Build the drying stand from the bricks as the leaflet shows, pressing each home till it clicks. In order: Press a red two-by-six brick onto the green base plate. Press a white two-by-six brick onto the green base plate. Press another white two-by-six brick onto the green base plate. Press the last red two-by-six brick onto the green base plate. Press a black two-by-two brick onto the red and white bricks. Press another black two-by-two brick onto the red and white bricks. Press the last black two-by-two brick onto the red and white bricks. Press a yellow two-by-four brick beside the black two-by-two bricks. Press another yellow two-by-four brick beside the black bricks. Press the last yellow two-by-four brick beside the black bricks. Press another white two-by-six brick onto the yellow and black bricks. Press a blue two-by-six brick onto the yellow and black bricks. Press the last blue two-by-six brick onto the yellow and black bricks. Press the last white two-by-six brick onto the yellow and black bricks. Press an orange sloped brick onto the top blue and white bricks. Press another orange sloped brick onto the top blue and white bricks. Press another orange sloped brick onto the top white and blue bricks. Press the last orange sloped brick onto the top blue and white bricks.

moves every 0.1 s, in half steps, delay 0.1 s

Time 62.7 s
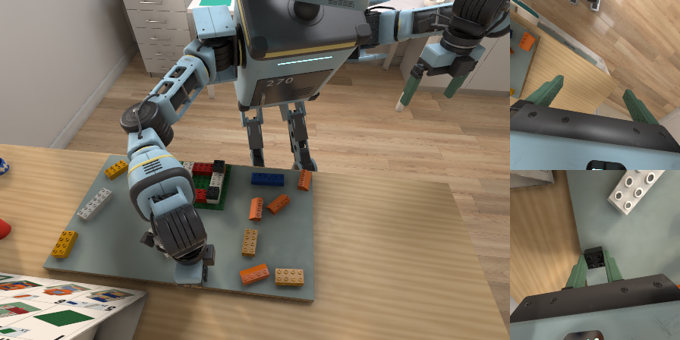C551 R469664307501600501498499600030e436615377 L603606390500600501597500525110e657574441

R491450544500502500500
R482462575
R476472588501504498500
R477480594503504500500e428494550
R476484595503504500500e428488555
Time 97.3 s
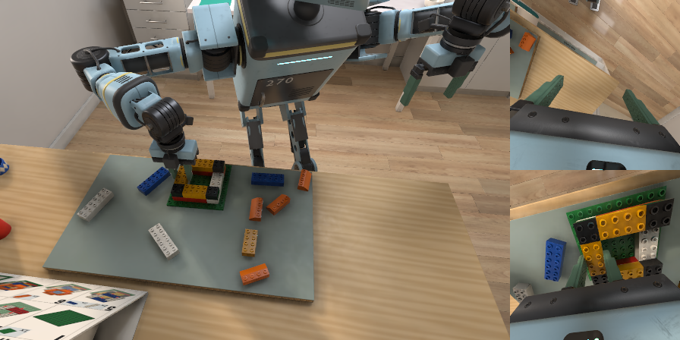C551 R448658373500600500600500490030e391605425 L603606390500600501597500525110e657574441

hold
hold
hold
hold
R501476498
R508452493500500500503
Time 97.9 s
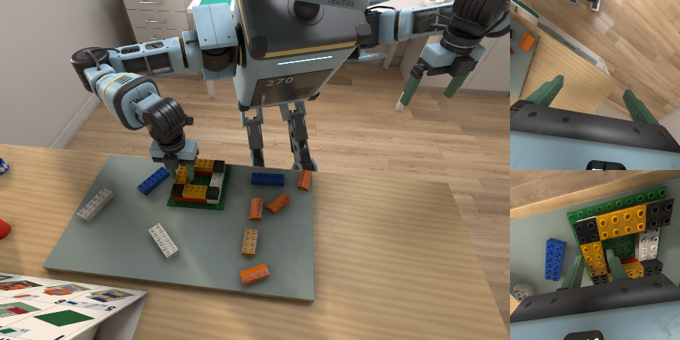C551 R448658373499600500600501490041e391605425 L603606390500600501597500525110e657574441

R529452472
R551468451500502500500
R564484438
R568494434500500500503e558530411
R568502436e563522417
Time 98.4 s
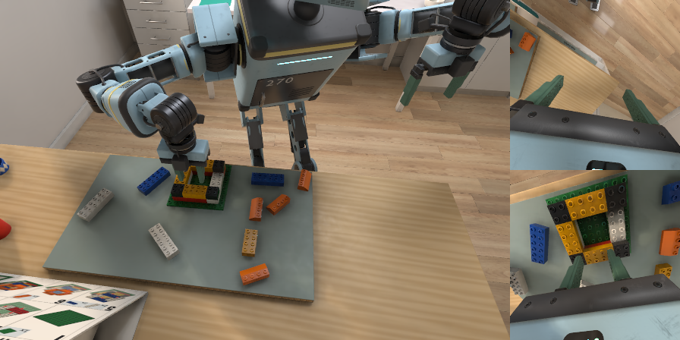C551 R460648362500600501599500490047e398611410 L603606390500600501597500525110e657574441

R568506436e563520427
R568510436498502499500
R568512436
R568514436
R567516438498500499503e568494449
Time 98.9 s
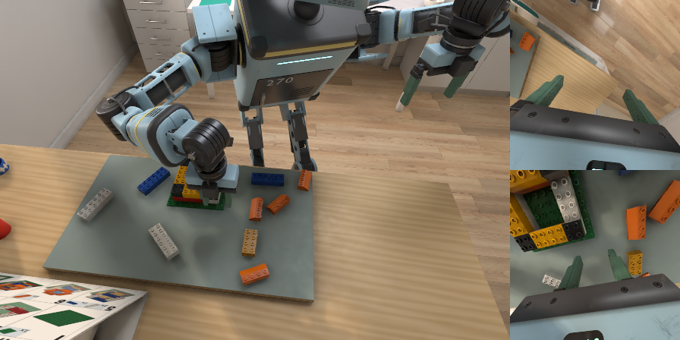C551 R479651344500600501599500489047e416617389 L603606390500600501597500525110e657574441

R567518438e566486455
R563518440e571496459
R554522448e563504468
R539522460
R523516477
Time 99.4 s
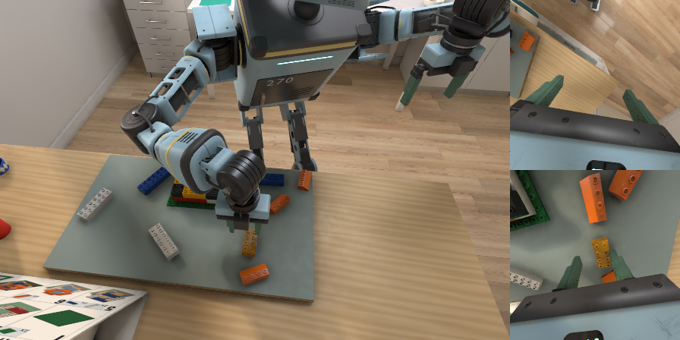C551 R495656329501600501599499489050e435616377 L603606390500600501597500525110e657574441

R509510489
R502506497
hold
hold
hold
R498514499500502500500
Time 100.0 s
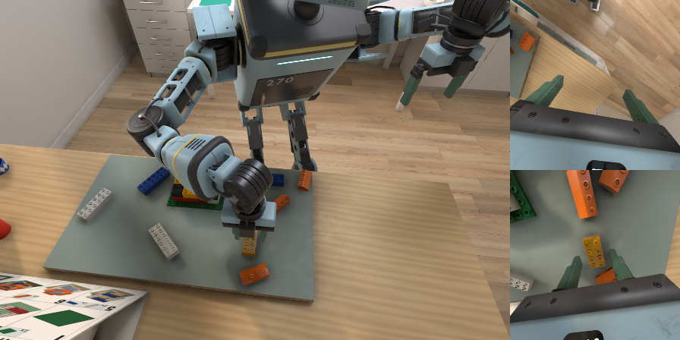C551 R497658327501600501599499489050e439617376 L603606390500600501597500525110e657574441

R498528496
R498530496
R498524499
R500516500
R500508500
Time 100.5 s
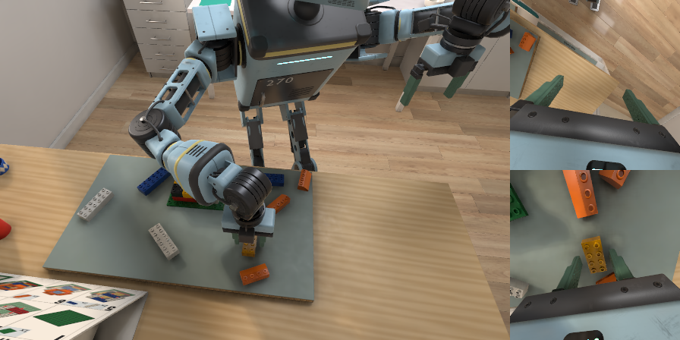C551 R497664326501600501599499488050e439620376 L603606390500600501597500525110e657574441

hold
hold
R500500500500500500470
hold
hold
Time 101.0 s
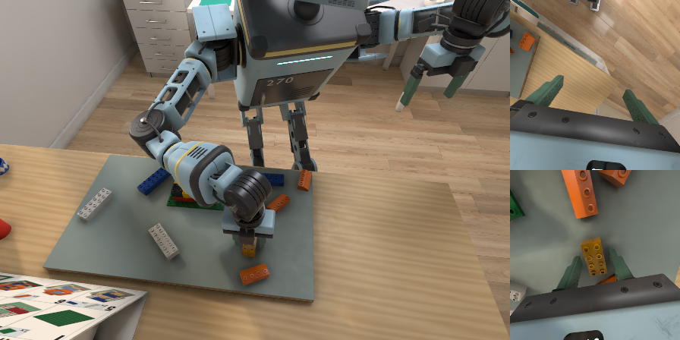C551 R497665326501600501599499488050e439620376 L603606390500600501597500525110e657574441

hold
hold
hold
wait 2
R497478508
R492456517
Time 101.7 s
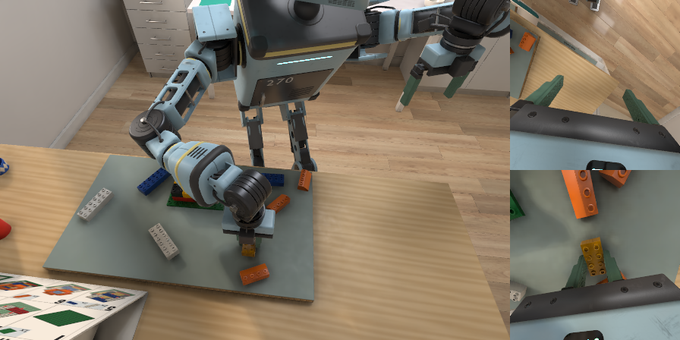C551 R497665326501600501599499488030e439620376 L603606390500600501597500525110e657574441

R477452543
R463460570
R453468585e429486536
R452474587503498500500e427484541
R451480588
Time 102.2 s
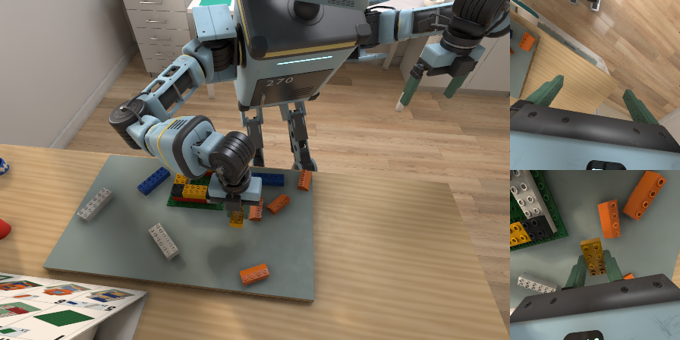C551 R490654340501600500599499488031e427617382 L603606390500600501597500525110e657574441

R451482588
R451486588
R450490586502498501500
R459498572
R471506553
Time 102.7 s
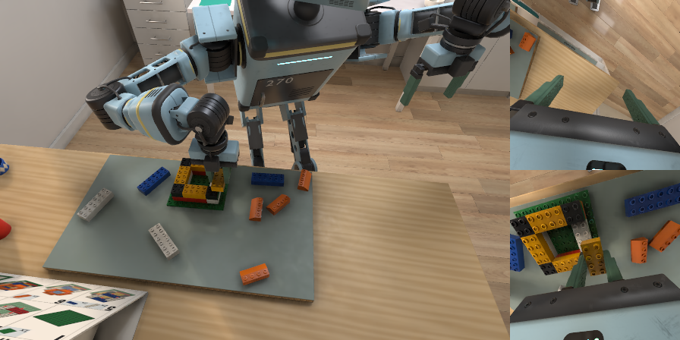C551 R475649366500600500599500490030e409613396 L603606390500600501597500525110e657574441

R485510529
R494510511
R499508502
hold
R500502500
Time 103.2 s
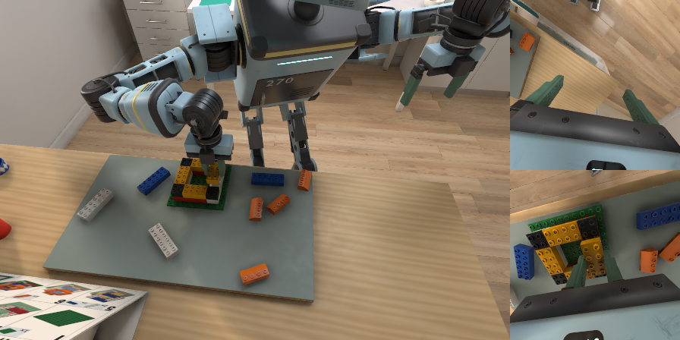C551 R472651371500600500599500490030e403613402 L603606390500600501597500525110e657574441

hold
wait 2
R500506500
R500512500
R500512500
R500508500
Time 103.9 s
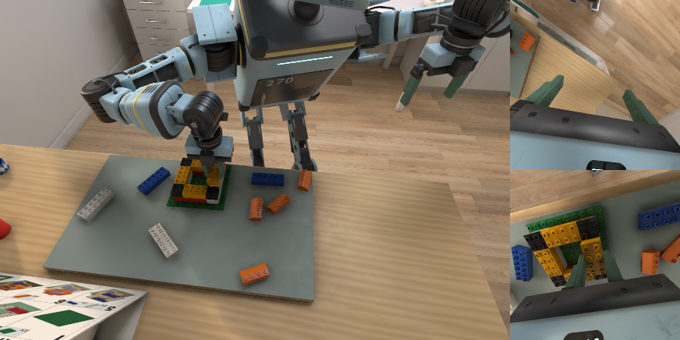C551 R472653371500600501599500490030e403613403 L603606390500600501597500525110e657574441

R500506500
R500504500
hold
hold
R500512500
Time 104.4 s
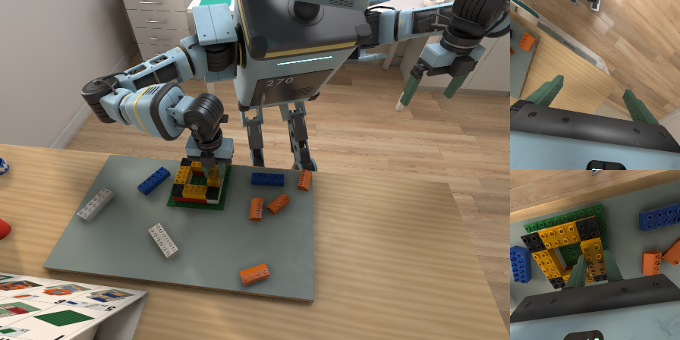C551 R472654371500600500599500490030e403613403 L603606390500600501597500525110e657574441

R500520500
R500518500
R500512500
R500510500
R499518502
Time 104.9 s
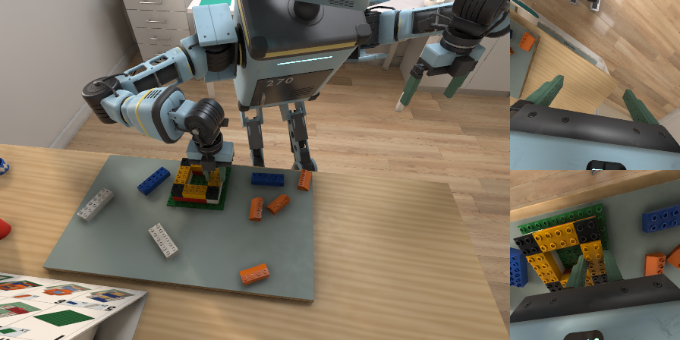C551 R472658371500600500599500490030e403614403 L603606391500600501597500525110e657574441

R499524502
R499530502503500500500
R499526502
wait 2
R500514500
R500504500
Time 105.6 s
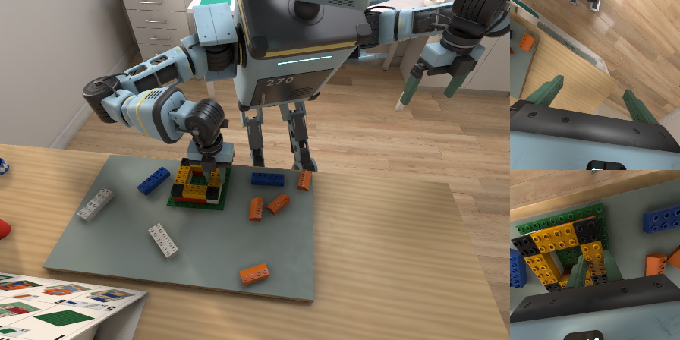C551 R472658371500600499600500490030e403615404 L603606391500600501597500525110e657574441

R500500500
R500500500503500500511
hold
hold
hold
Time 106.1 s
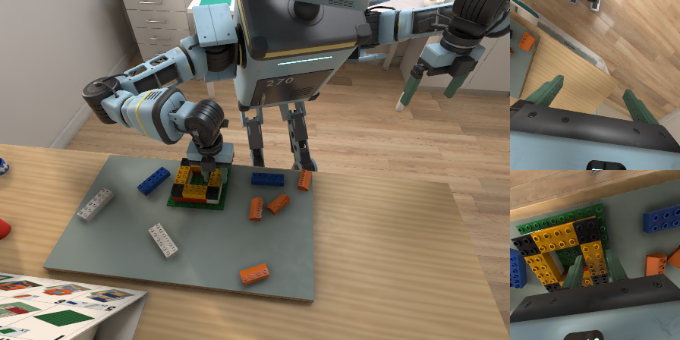C551 R472658371500600500599500490041e403615404 L603606390500600501597500525110e657574441

hold
hold
R500474500e500484497
R493450499500500500503
R463444492499504502500
R431452484500508500500
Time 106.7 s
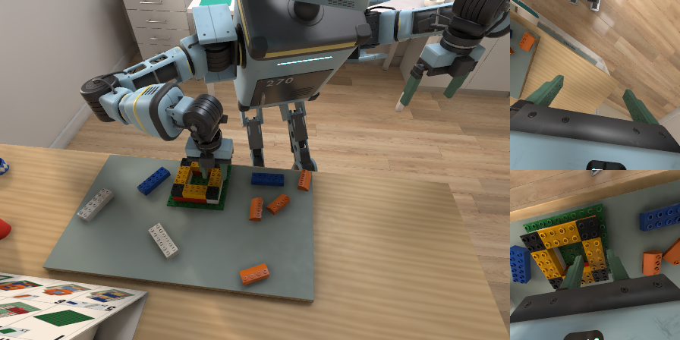C551 R472653371500600501600500490044e403612403 L603606390500600501597500525110e657574441

R409470479500512500500
R401486478500512500503
R399498479500512500500
R399504479500512500500
R399508479499510502500
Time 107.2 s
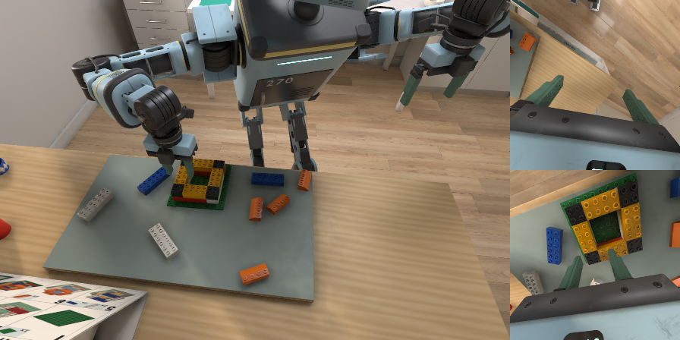C551 R451646366501600501598499482047e394606419 L603606390500600501597500525110e657574441

R401510478499510502500
R401514478499512502500
R401516478499512502503
R399518479500512500500
R401520480500512500500
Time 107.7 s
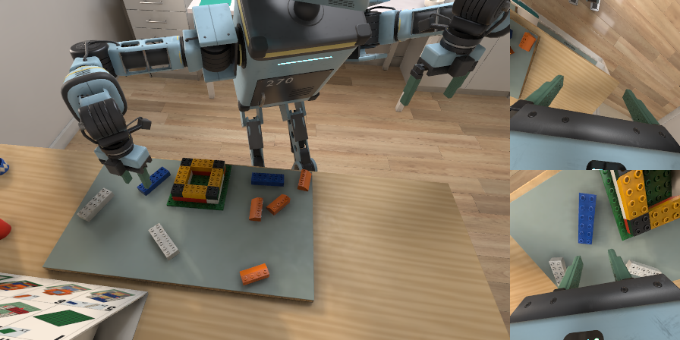C551 R420649360501600500595499470050e389602431 L603606390500600501597500525110e657574441

R402522479499512502500
R406526480499512502500
R424526483499512502500
R443522488500510503500
R468516492500506500500
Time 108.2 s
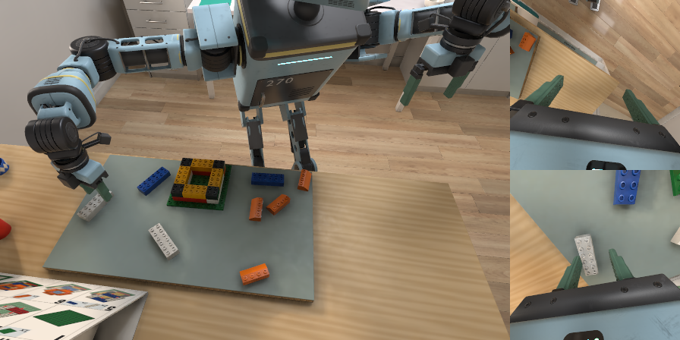C551 R395655355501600500591499459050e389601432 L603606390500600501597500525110e657574441

R487510497500504500500
hold
R500502500
hold
hold
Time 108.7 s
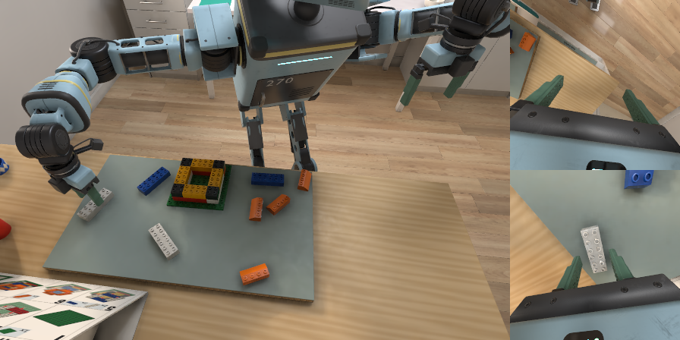C551 R391658354501600500590499456050e389602432 L603606390500600501597500525110e657574441

R501514498
R503528500
R502530501
R500524500
R500516500
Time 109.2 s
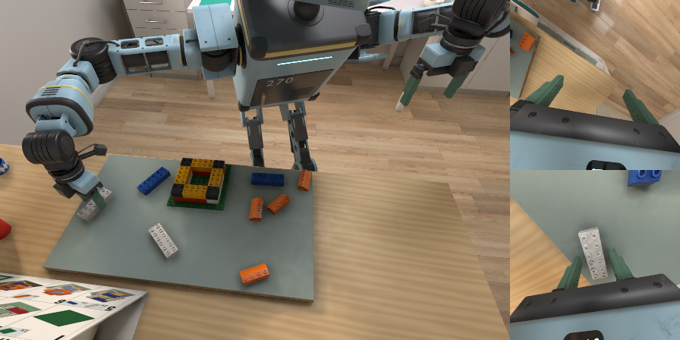C551 R391663354501600500590499456050e389602431 L603606390500600501597500525110e657574441

R500508500
R500504500
hold
hold
R500498500500500500470
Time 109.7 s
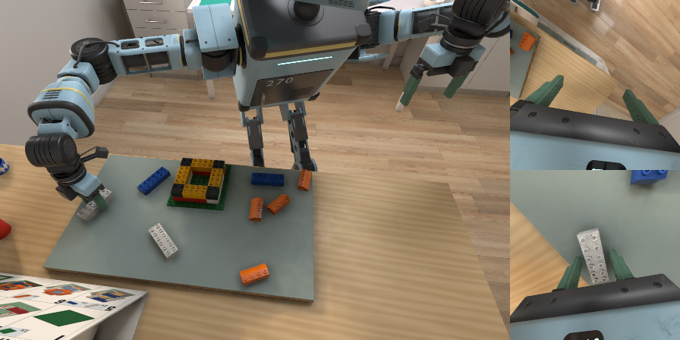C551 R391665354501600500590499456050e389603431 L603606390500600501597500525110e657574441

hold
hold
hold
hold
hold
R507478501500500500490
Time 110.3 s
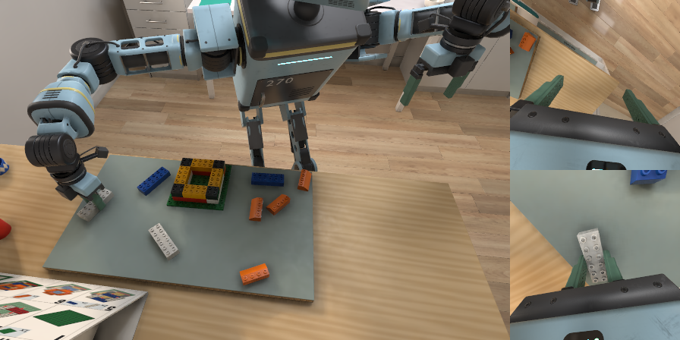C551 R391665354501600500590499456030e389602431 L603606390500600501597500525110e657574441

R519458505
R546456513500494500500
R574462520500490500500e496498512
R587470522500488500500e497500510
R590476525501486498500e499502502
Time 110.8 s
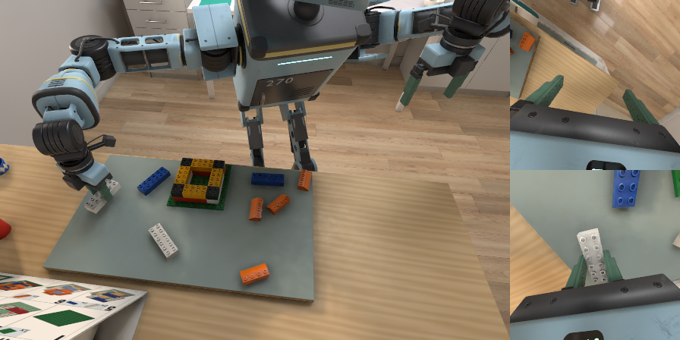C551 R400656357500600500591500460030e389601433 L603606390500600501597500525110e657574441

R590480525501484498500
R591482523501484498500
R593484525501484498500
R591486526501484498500
R591490526500486500500
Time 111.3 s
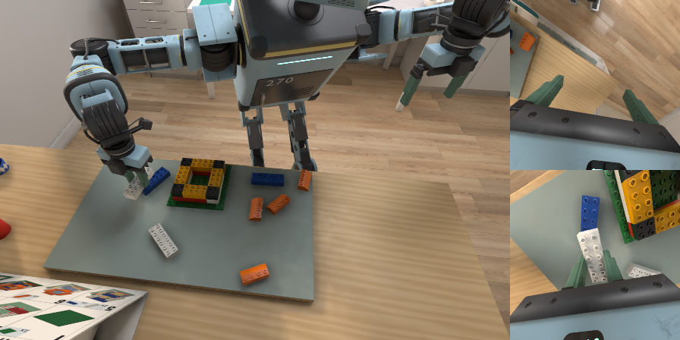C551 R425650363500600500596500473030e389602431 L603606390500600501597500525110e657574441

R588492524500486500500
R575498521501484498500
R556504516501484498500
R531510509500490500500
R510512503500494500500
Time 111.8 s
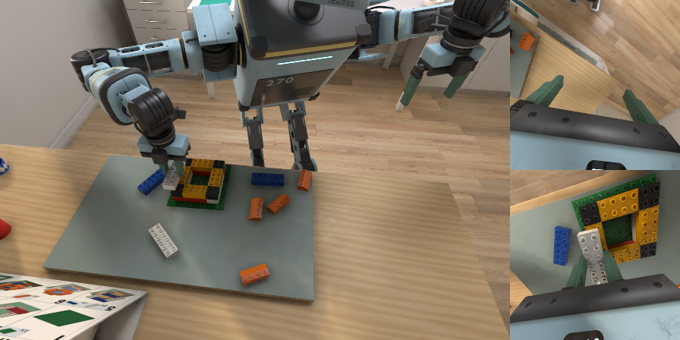C551 R447649369500600500599500488030e392605423 L603606390500600501597500525110e657574441

R503508500
R500504500
hold
hold
hold
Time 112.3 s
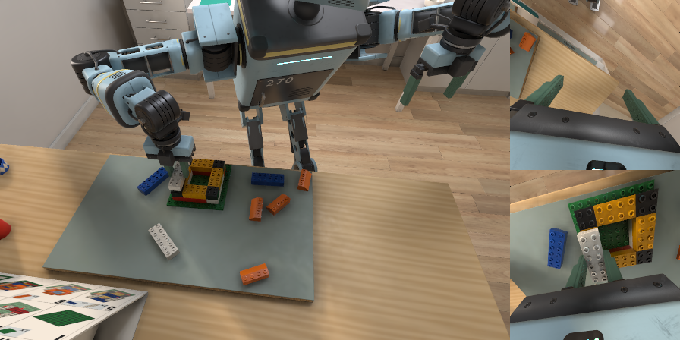C551 R448651370500600500600500490030e392606422 L603606390500600501597500525110e657574441

R498506499
R498510499
R500510500
R500510500
R500512500
R500518500
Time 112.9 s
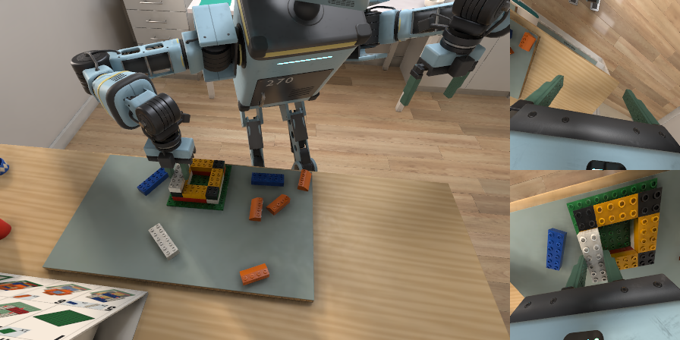C551 R448653369500600500600500490030e392606422 L603606390500600501597500525110e657574441

R500522500
R500524500
R500528500
R500532500
R500532500
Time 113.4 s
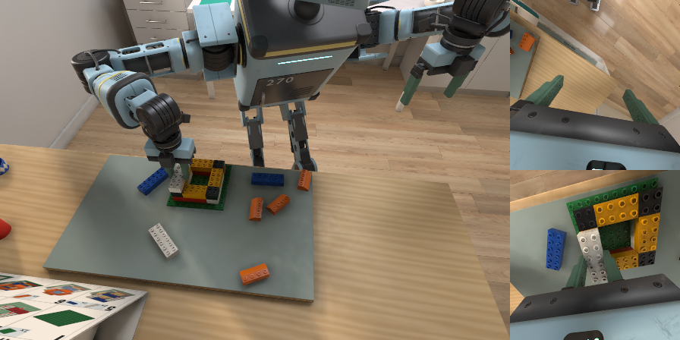C551 R448653369500600499600500490030e392606422 L603606391500600501597500525110e657574441

R500532500
hold
R500532500
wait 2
R500518500
R500504500
R500500500
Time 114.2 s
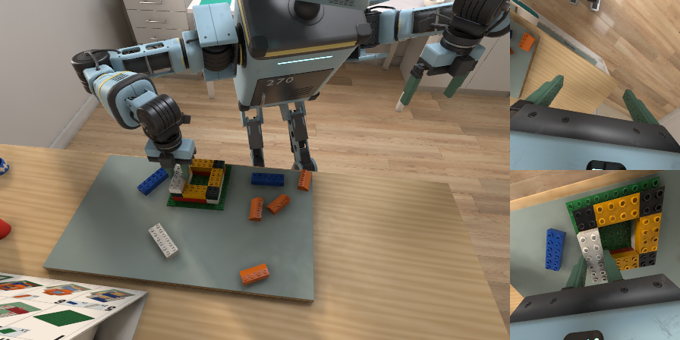C551 R448654369500600499600500490030e392606423 L603606391500600501597500525110e657574441

R500500500503500500511
hold
hold
hold
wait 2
R500474500
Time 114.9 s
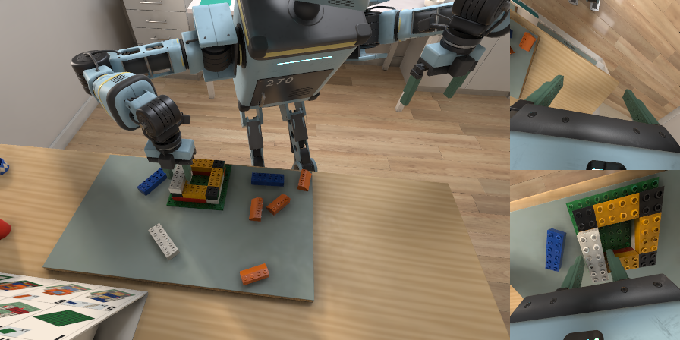C551 R448654369500600500600500490041e392606422 L603606390500600501597500525110e657574441

R496450502500502500503
R475450506500512500500
R453464511500524500500
R438488515500530500503
R435512515500532500505
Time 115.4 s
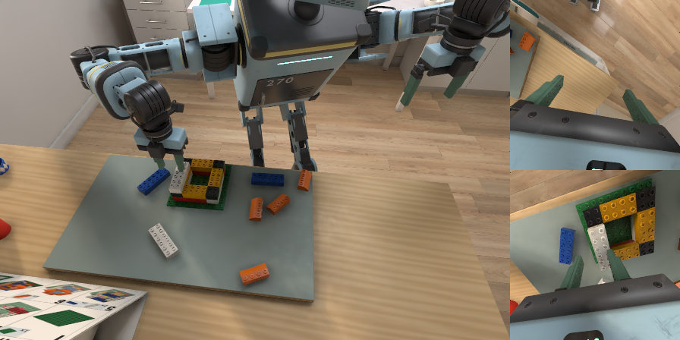C551 R443644371500600500598500481044e391603426 L603606390500600501597500525110e657574441

R439534516500534500500e486484560
R446546514500536500500e489490553
R461550510500534500500
R475548506500532500500
R489536501500524500500
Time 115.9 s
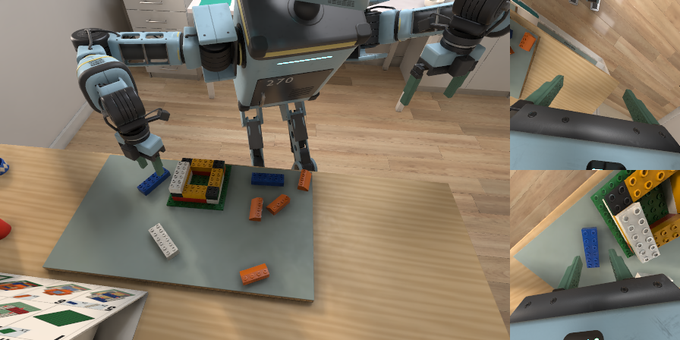C551 R428653375500600500587500451049e388599441 L603606391500600501597500525110e657574441

R497518500500512500500
R502506501500504500500
R500502500
hold
hold
R498514499
